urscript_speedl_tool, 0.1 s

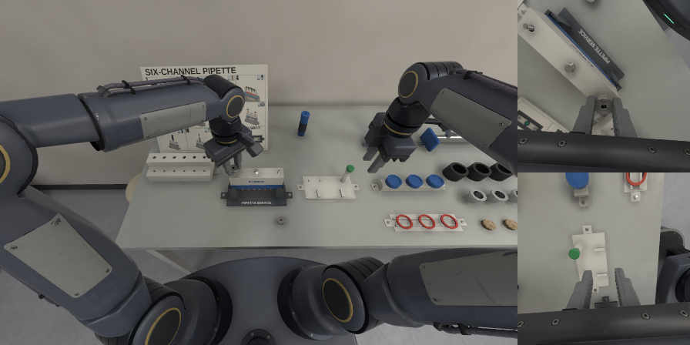R 293 430 328, 0 100 0, 1 0 -100, 30. L -71 465 337, 0 100 0, -74 -1 -67, 22. Base. Head -6 55. Camera 1407, 0 82 57, 100 0 0

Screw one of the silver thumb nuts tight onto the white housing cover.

speedl(in_tool([0.000, 0.000, 0.000, 0.00, 0.00, 0.00]), a=5) # right
rq_move(186) # right
speedl(in_tool([0.000, 0.000, 0.000, 0.00, 0.00, 0.00]), a=5) # left
rq_move(217) # left
set_base([0.000, 0.000, 0.00])
set_head([0.00, 0.00])
